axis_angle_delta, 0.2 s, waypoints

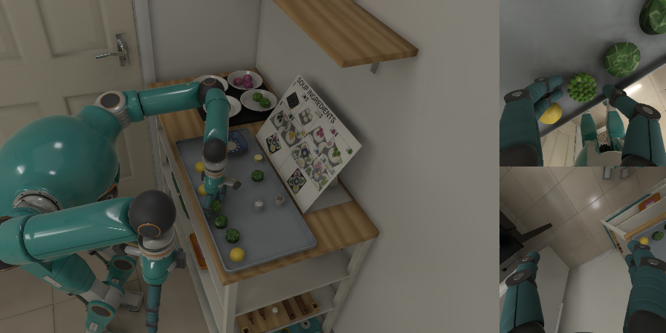R 469 -407 312, 0 0 -100, 0 100 0, 126, tips 0 -75 146, 12 74 147, -12 74 147. L 467 65 28, 0 0 -100, -19 -98 0, 59, tips 0 39 145, 12 -38 146, -12 -38 146. Base. Camera 642 -784 1039, -6 72 -69, 99 15 7

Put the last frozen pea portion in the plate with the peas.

right position: 0.0 0.0 0.0
left position: 0.0 0.0 -0.4; rotation: 0.34 -0.75 -0.57 0.2; gripper: 6.0; thumb: 0.0 0.0 0.0; index: 0.0 0.0 0.0; middle: 0.0 0.0 0.0
base: 0.0 0.0 0.0
